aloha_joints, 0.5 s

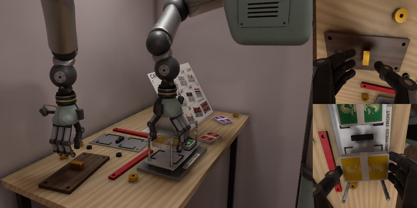R joints 79 6 -116 109 -68 -19 13, 331 3 897, 0 0 -100, -100 2 0, 84, tips 0 -51 145, 23 50 147, 0 51 147, -23 51 147. L joints 88 19 -128 73 -52 8 -113, 585 174 887, 0 0 -100, 16 -99 0, 35, tips 0 27 145, 23 -26 147, 0 -26 147, -23 -25 146. Torso joints 880. Base. Camera -42 741 1250, 47 -84 -27, -88 -48 -2
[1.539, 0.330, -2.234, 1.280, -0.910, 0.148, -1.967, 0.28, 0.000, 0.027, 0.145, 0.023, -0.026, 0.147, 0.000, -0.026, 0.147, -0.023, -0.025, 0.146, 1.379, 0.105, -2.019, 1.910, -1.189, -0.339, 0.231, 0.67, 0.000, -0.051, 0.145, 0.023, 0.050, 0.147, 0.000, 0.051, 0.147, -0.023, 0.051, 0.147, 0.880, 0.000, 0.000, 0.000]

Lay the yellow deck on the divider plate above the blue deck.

[1.539, 0.330, -2.234, 1.280, -0.910, 0.148, -1.967, 0.28, 0.000, 0.028, 0.145, 0.023, -0.026, 0.146, 0.000, -0.025, 0.146, -0.023, -0.026, 0.146, 1.329, 0.059, -2.062, 1.821, -1.177, -0.375, 0.207, 0.55, 0.000, -0.033, 0.144, 0.023, 0.041, 0.147, 0.000, 0.043, 0.147, -0.023, 0.042, 0.147, 0.880, 0.000, 0.000, 0.000]
